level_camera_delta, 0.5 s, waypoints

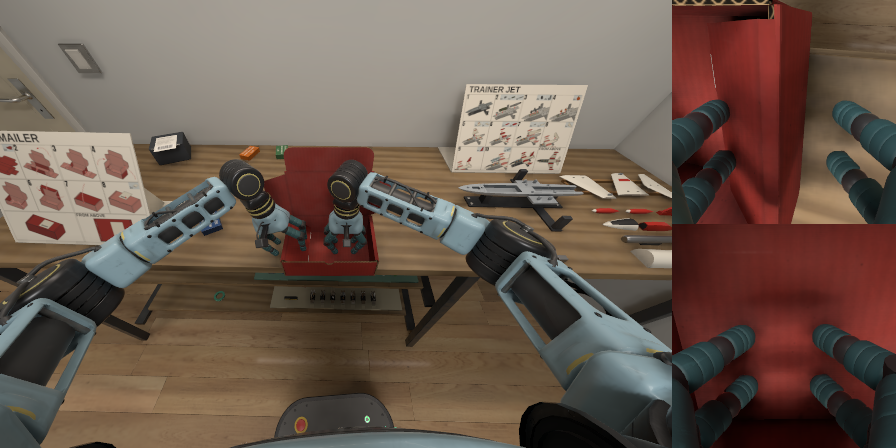R 23 505 375, -1 100 0, -100 -1 0, 34, tips 19 -25 131, 19 25 131, -19 25 131, -19 -26 131. L -126 482 361, 27 96 1, -96 27 -1, 62, tips 19 37 131, 19 -41 131, -19 -40 131, -19 37 131. Base. Head -4 48. Camera 1343, 0 74 67, 100 0 0

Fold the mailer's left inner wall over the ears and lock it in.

R501509500501500501505t500494502i500501500m500500500r500500501 L500503501500500503495t500499500i500506500m500505500r500500500 B500500500
